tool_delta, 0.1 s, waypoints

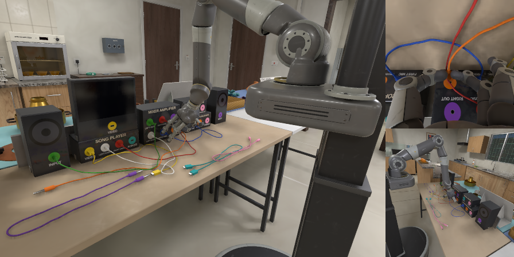R -50 393 1088, -34 88 33, -73 -3 -68, 6, tips 0 -17 158, 30 95 176, 0 12 162, -30 93 177. Base. Camera 437, 1 32 95, 100 -4 0

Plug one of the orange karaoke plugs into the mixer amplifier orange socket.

R492502503499501500494t500523485i500499500m500464470r500503499 B500500500
